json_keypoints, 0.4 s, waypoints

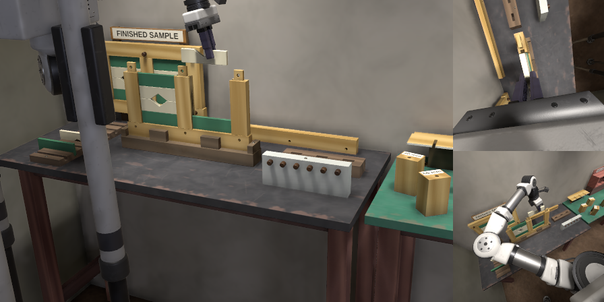R 700 -85 307, 0 -24 -97, -100 0 0, 8. Base. Camera -643 -821 630, 82 43 -37, 45 -89 -4
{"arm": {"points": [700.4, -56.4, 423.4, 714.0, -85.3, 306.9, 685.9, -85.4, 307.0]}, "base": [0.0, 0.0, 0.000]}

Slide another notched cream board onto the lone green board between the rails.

{"arm": {"points": [704.7, -68.5, 316.5, 716.1, -97.9, 200.3, 696.0, -98.1, 200.1]}, "base": [-0.1, 0.0, 0.000]}
